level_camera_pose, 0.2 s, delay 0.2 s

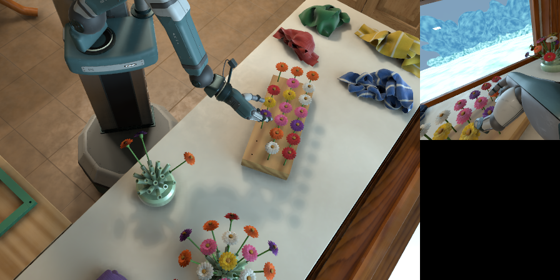R 207 1008 699, 84 50 22, 26 0 -97, 40, tips 15 9 124, 15 84 126, 7 44 74. Base. Camera 1177, 2 87 50, 100 -3 0
R552752425584550522526500403040t500500500i500500500m500500500 B500500500

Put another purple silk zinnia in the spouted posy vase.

R552759425584550522526500403029t500506500i500492500
